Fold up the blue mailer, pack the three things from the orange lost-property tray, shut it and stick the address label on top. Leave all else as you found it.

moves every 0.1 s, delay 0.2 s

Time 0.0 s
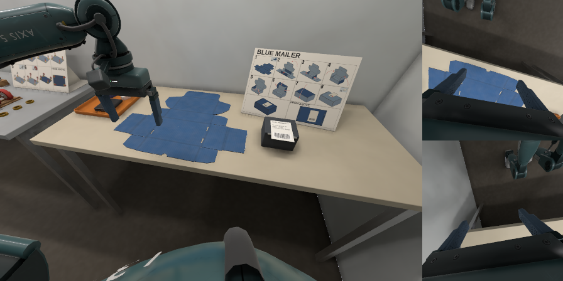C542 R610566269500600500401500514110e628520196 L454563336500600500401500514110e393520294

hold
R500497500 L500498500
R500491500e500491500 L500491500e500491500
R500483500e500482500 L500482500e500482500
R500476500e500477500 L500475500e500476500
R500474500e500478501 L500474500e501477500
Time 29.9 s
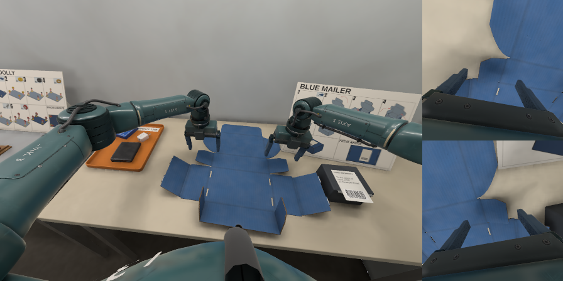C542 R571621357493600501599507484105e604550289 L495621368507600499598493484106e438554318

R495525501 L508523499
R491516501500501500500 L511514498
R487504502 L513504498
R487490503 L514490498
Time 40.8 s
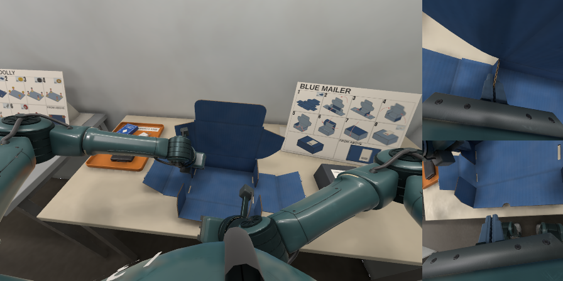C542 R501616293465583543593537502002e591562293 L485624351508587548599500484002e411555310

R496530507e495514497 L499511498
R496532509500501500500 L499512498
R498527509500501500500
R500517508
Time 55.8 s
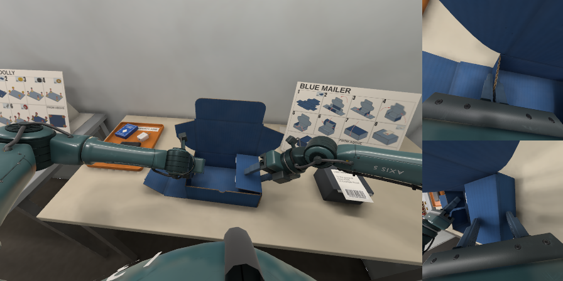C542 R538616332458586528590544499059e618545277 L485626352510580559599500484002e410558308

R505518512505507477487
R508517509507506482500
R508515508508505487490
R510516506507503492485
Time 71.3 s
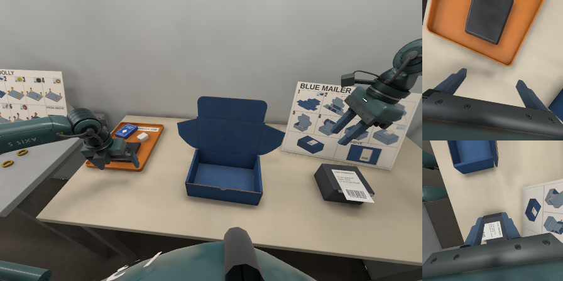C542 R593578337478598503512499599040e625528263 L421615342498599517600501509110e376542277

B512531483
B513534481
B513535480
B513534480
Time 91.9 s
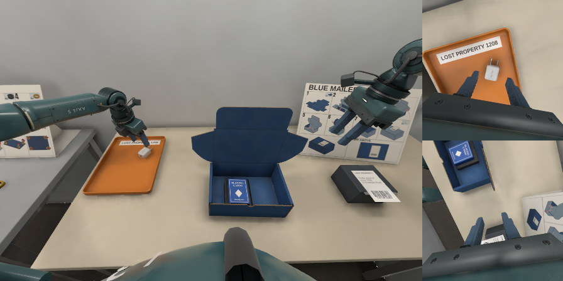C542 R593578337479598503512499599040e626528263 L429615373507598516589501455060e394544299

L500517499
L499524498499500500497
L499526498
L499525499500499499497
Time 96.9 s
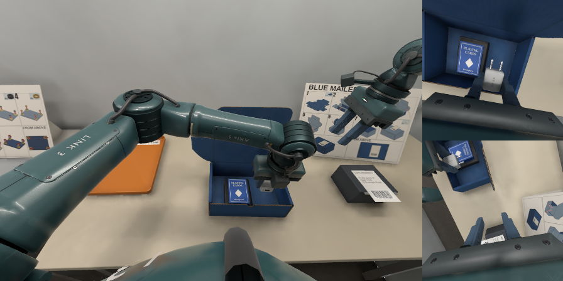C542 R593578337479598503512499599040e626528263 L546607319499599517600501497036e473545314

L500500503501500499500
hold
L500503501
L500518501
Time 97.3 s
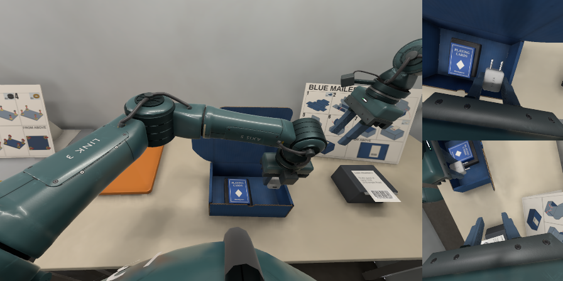C542 R593578337479598503512499599040e626528263 L548607320500598518600500497036e474546314

L499535501
L499546501
L500547500500500499500
L500536500
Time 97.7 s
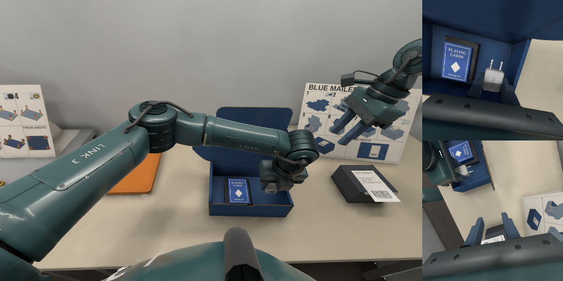C542 R593578337479598503512499599040e626528263 L548620321500598518600500498036e475552313

L500521500
L500511500
L500507500500500500511
hold
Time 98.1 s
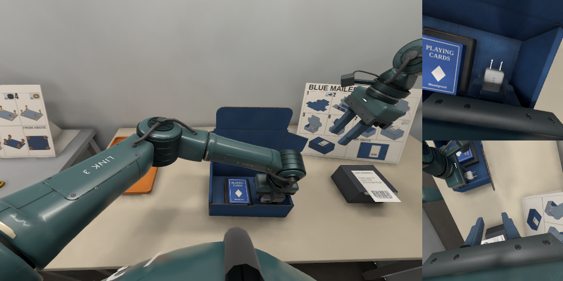C542 R593578337479598503512499599040e626528263 L548631321501598518600500498036e476558311

hold
hold
hold
hold
hold
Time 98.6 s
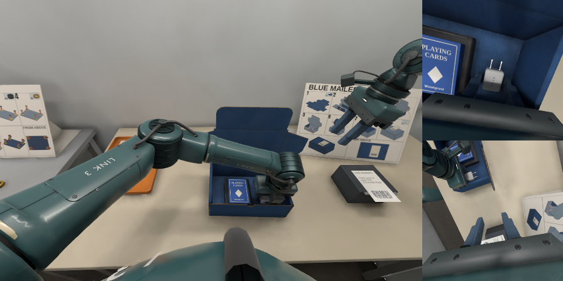C542 R593578337479598503512499599040e626528263 L548632321501598518600500498047e476558311

hold
R493497525 L500481499
R485494549499501500500 L500461499
R481493558499501499500 L500448500
R483493555 L499445500500501501497
R488494538500501500500 L489445495500510501500
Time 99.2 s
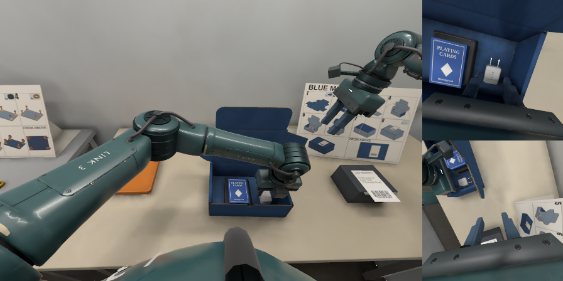C542 R589576353479598502513500599040e615527277 L548618320501598518600499498047e474551313

R494498517500501500500 L474450491500522500497
R499500504 L455455486500537500500
L441459481500549499500
L440467481500549499500
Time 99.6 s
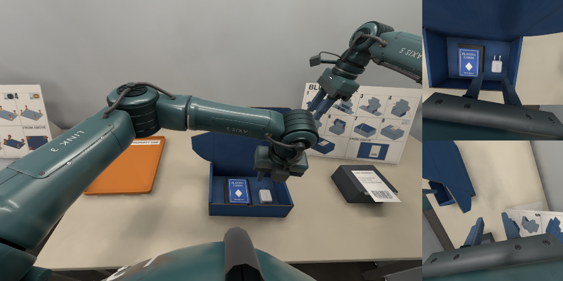C542 R586574362479598502514501599040e605527286 L538597317506598517595499468041e461540318

L451477485500540500500
L471488490500525501500
L488496495499511501500
hold
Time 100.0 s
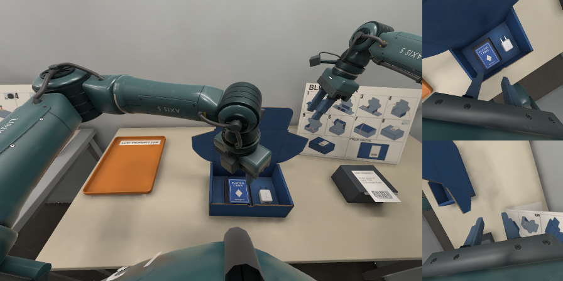C542 R586574363479598502514500599040e606527286 L518586311516598513563500423041e437535319

hold
hold
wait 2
R501500499
hold
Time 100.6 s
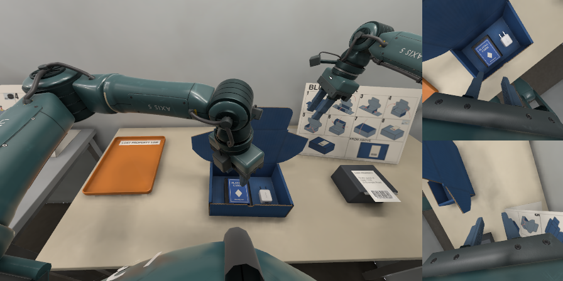C542 R586574363479598503514500599040e605527286 L518586310516598511561499421041e436535318

hold
hold
B498499501
B490494506
B477486513
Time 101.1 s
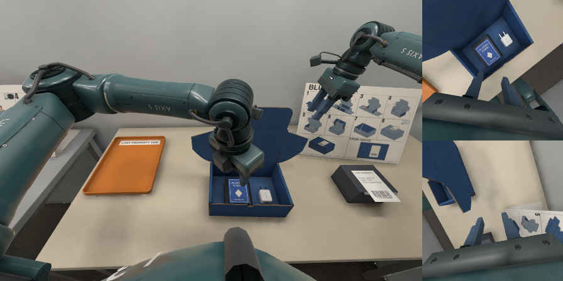C542 R586574362479598503514500599040e606527286 L518586310516598511561499421041e436535318

R500498498 B463478520
B455473524
B453472526
B458475524
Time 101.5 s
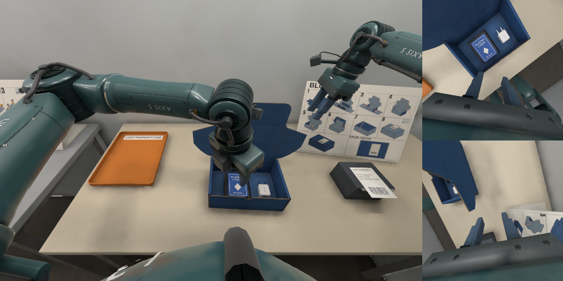C542 R586574362479598502514501599040e606527284 L518586310516598511561499421041e436535315

B468481518
B482489510
hold
hold
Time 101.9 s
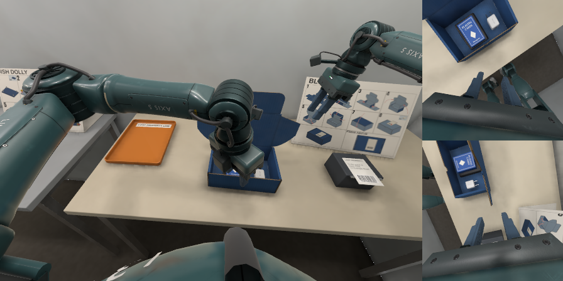C542 R586574362479598503514500599040e606527286 L518586310516598512561500421041e436535318

hold
hold
hold
hold
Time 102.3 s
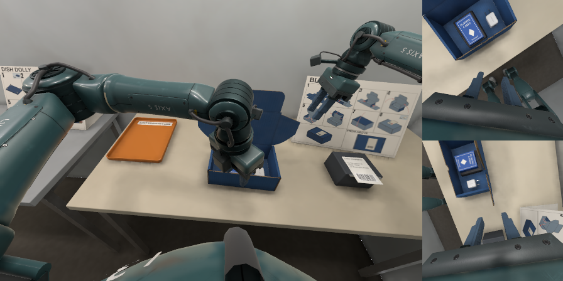C542 R586574362479598503514500599040e606527286 L518586310516598511561499421041e436535318

hold
L495498510500504500500
L489495522500508500500
L480491540500513500500
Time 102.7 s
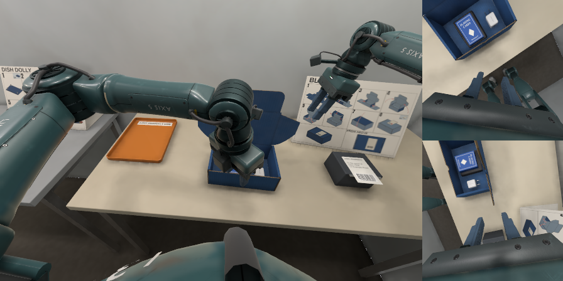C542 R586574362479598503514500599040e606527286 L517586310516598511561499421041e436535318

L473488554500518499500
L467487565500522499500
L465487569501524500500
L466488568501524500500
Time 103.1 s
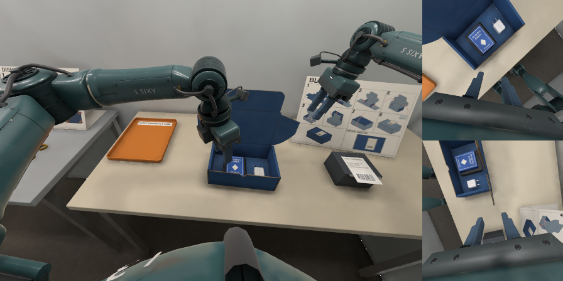C542 R586574362479598503514500599040e606527286 L507581332519598507539499408041e424536316

L469490565501523500500
L471493563501522499500
L473495560501521500500
L478497551501518500500
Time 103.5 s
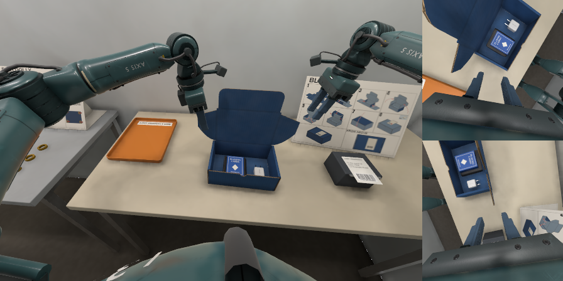C542 R586574362479598503514500599040e606527286 L493577360521598500507499400041e423536316

L484498539501514500500
L492499522501508500500
L498499508
hold
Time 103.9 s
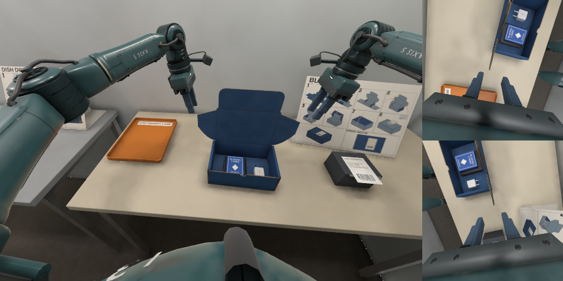C542 R586574362479598503514500599040e606527286 L485576376521598496487499401041e432535318

hold
R494506502500500500490 L506505499501500501489
R486512504499500500484 L512511498500500501484
R478519507 L519518497
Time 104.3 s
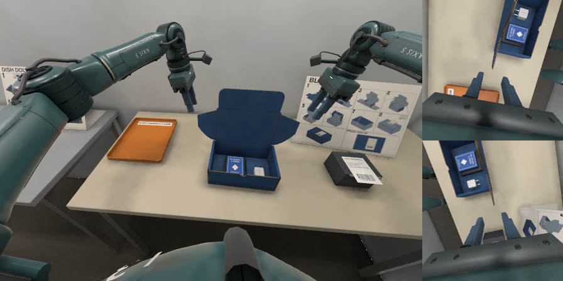C542 R586574362479598503514500599040e606527286 L485576377521598497487500401040e433535318

R475522509499500500500 L522521498499500500500
R477521508499500500500 L521519498
R483516505499501500476 L515514498500500500476
R491508503 L508507499500500500500
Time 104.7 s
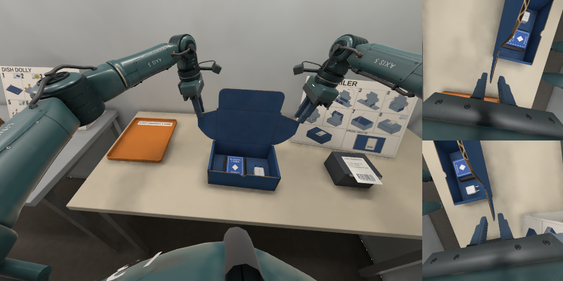C542 R576583366479598501514502599024e600531291 L494584376520598496487499401025e439539319

L503503499
R500500500
hold
hold
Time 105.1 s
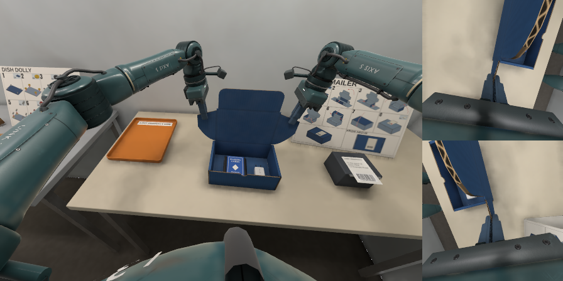C542 R573585367479598501514502599002e598532292 L496586375520598496487499401002e440540319

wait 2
R500500499500501500500 L501500499500499500500
R498500496501508500500 L501500496501492500500
R496501492502517500500 L502501491502483499500
R493501487503529501500 L503501485503471499500
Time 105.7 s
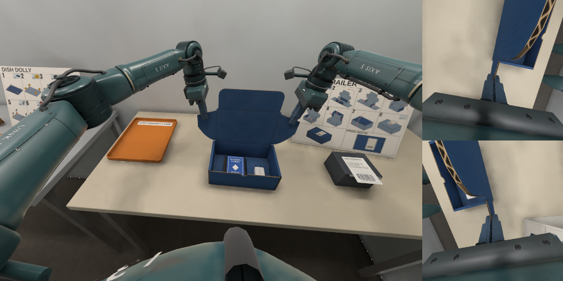C542 R573585366480598502519502598002e600532291 L496586375520598497491499400002e439540319

R491502483503539501500 L505502481504461498500
R489502481504543502500 L506502480505457498500
R488502482504542502500e516487483 L507502481505457498500
R488502486503539502500 L508502484504460497500
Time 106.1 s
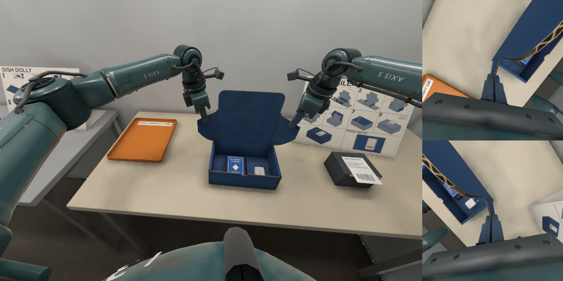C542 R571586360485597518564496577002e612529282 L497586368519597513541504409002e427540317

R488502490503536502500 L509502488503464497500
R488503492503534503500 L510502490504466497500
R488503493503533504500 L510503491504467496500
R487504492504531504500 L511503490505469495500e508498502
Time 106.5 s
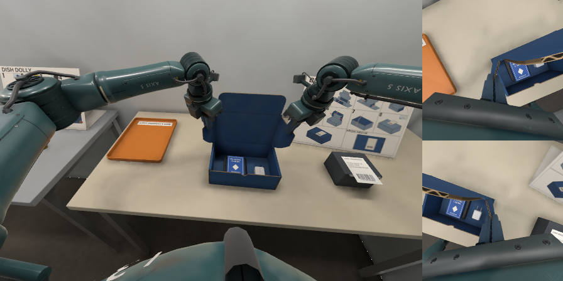C542 R566586355495595530594495533002e614524278 L500587362513596527582505443002e426539317

R487505491506530504500 L510504489506470495500e508499502
R488508488511527505500 L509507487511473493500e507502502
R489511486516523504500 L507511484516477493500
R493517483521514502500 L503516482522486493500
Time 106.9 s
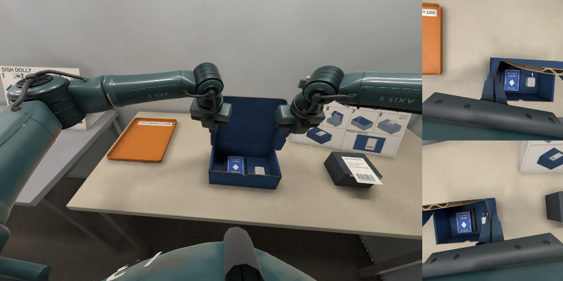C542 R561589351505591542600499490002e613522278 L504589357506591541598501483002e429539317

R496520481524505499500 L499520481525495495500
R499521482524498496500 L497522483526502498500
R500519486521496495500e505523499 L496520487523505500500
R500512492513497497500 L498513492514504500500
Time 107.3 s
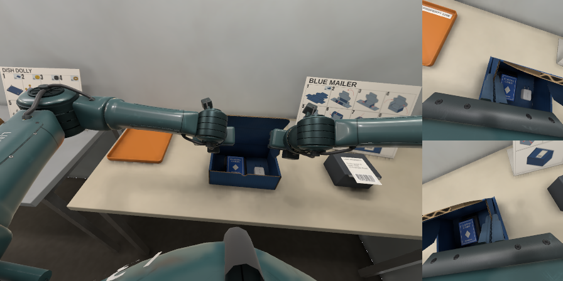C542 R559595345511573567598503480002e615526277 L505595351506575566600497494002e428543317

hold
hold
hold
hold
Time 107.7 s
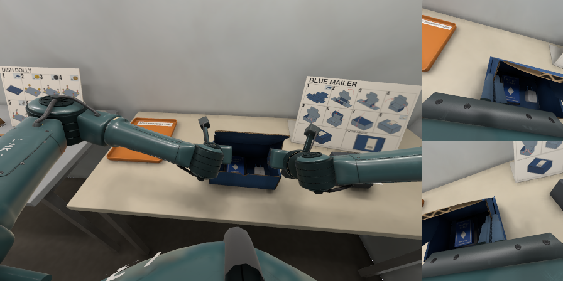C542 R559599342511561578599502484002e617533277 L504599348509562578600498490002e428548317

hold
L501489514500501500518e499491500
L502479525500501500524e499482501
Re499500500 L501481510e498487499
L498494482e499500499
L496500467e501503500
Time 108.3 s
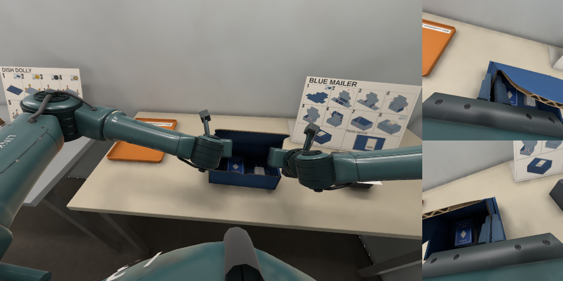C542 R559597342511562578599502484002e617531277 L504592354509562578599499490019e427542317

L493504467
L484502481
L473499497
L465501504
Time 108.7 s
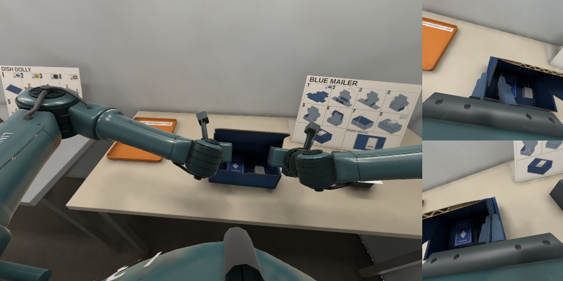C542 R559597342511561578599502484002e617531276 L502592342510562578599498489026e425543316

L465501505499499499505e463493485
L475499504495497496500e469494486
L487496504490495491500e476496488
L494495504481491483500e477496487
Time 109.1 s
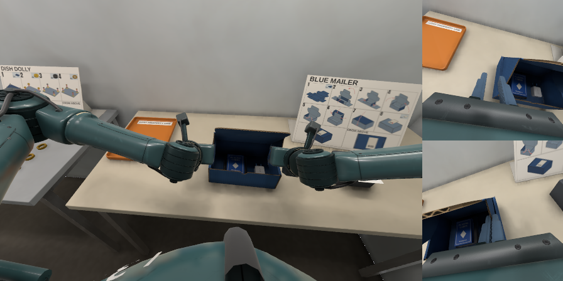C542 R559598342511562578599502484002e617531277 L489593343509563577599497490030e411543311

L497493503473486476505e476496486
L499488503467483469500e475497483
L501487503464482466504e476502482
L503486503469484469500e479503484
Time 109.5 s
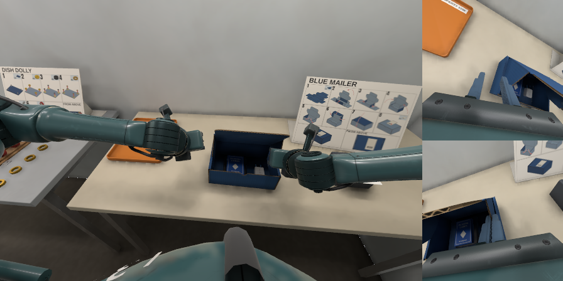C542 R559598342511561578599502484002e617532277 L486591344519580557595470510036e401541305

L503489501476487475500
L503491501480489478500
L503490502480489477500
L505488502476487471500
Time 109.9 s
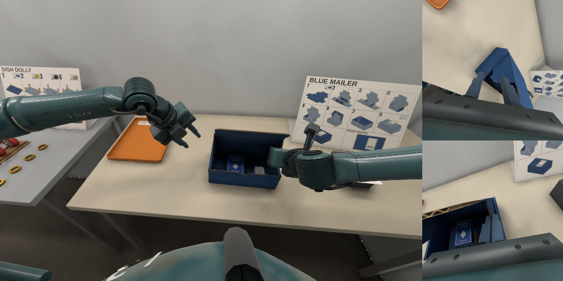C542 R559598342511562578599502484002e617532277 L487586345545584529570446547040e394543299

L506484504472484466500
L505485505476483465500
L505488503483486468500
L509492499491497471500
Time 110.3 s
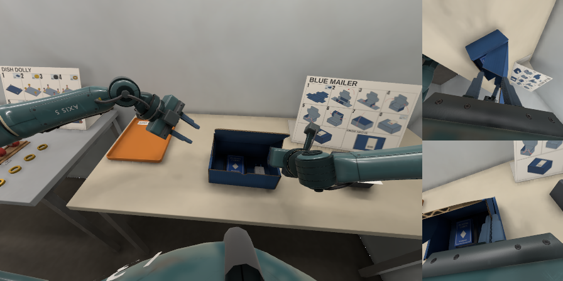C542 R559598342511562578599502484002e617532277 L489580347574566514533446577040e389550293

L514495495499507473500
L519497493504513476500
L523497491506516478490
L527496490506515480500
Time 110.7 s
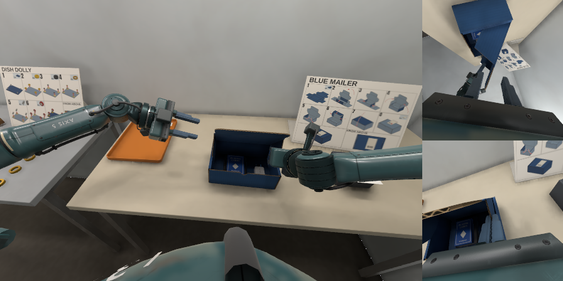C542 R559598342511562578599502484002e617532277 L493577346594532509510446583040e389563290

L528497491505513483500
L524498493503510487500
L519499495502507491470
L511500497501503495500
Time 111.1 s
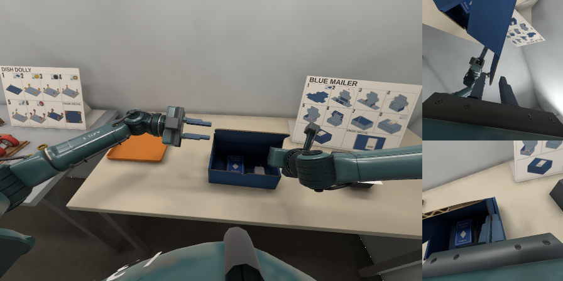C542 R559598342511562578599502484002e617532277 L503576343599508492511438577030e398574292

hold
hold
L500500499
hold
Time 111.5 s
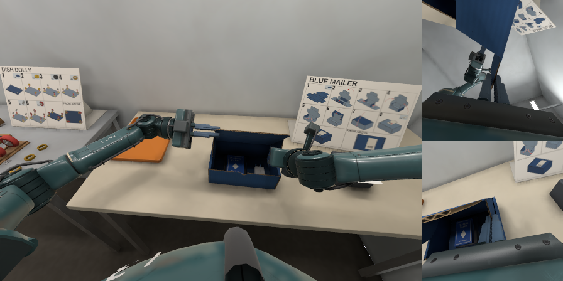C542 R559598342511561578599502484002e617532277 L508575342599499486510435575003e403578294

L500501499499501501500
hold
hold
hold
R502487516500500500518
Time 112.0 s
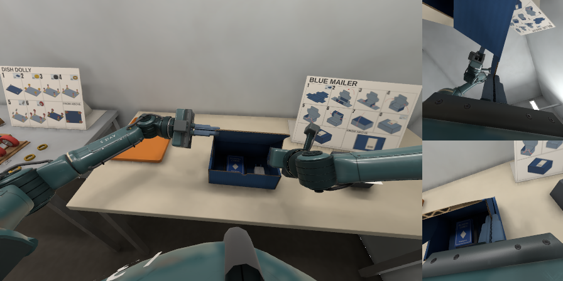C542 R559598342511561578599502484002e617532277 L508575342599500487510435576002e403578294

R504477526500501500524
R502480511
R497495482e503495496
R495501468
